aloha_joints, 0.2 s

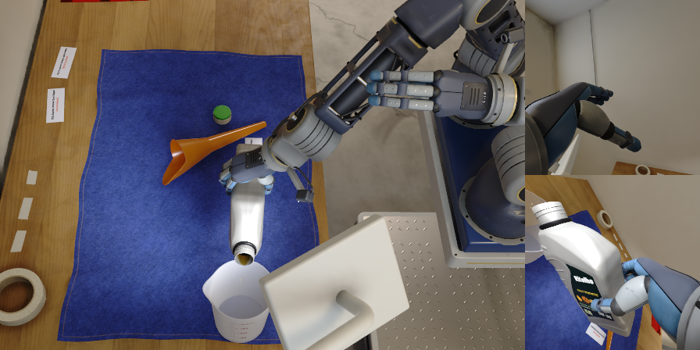R joints -42 33 -9 101 -44 29 69, 691 125 226, -6 -14 -99, 100 -2 -6, 53, tips 15 9 105, 17 76 107, 4 75 105, -10 75 102. L joints 1 -38 -22 135 -68 -21 96, 525 217 631, 83 -40 -39, -56 -53 -64, 81, tips 13 11 103, 18 -88 105, 4 -90 105, -11 -90 102. Torso joints 555. Camera 732 769 1250, -5 -55 -83, -100 2 5
[0.017, -0.669, -0.382, 2.349, -1.185, -0.360, 1.668, 1.00, 0.013, 0.011, 0.103, 0.018, -0.088, 0.105, 0.004, -0.090, 0.105, -0.011, -0.090, 0.102, -0.728, 0.578, -0.162, 1.771, -0.773, 0.498, 1.210, 0.66, 0.015, 0.009, 0.105, 0.017, 0.076, 0.107, 0.004, 0.075, 0.105, -0.010, 0.075, 0.102, 0.555]

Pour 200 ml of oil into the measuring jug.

[0.017, -0.669, -0.382, 2.350, -1.185, -0.360, 1.667, 1.00, 0.013, 0.011, 0.103, 0.018, -0.089, 0.105, 0.004, -0.091, 0.105, -0.011, -0.089, 0.102, -0.734, 0.577, -0.161, 1.759, -0.773, 0.524, 1.202, 0.48, 0.016, 0.059, 0.083, 0.017, 0.048, 0.104, 0.004, 0.055, 0.101, -0.010, 0.067, 0.101, 0.555]
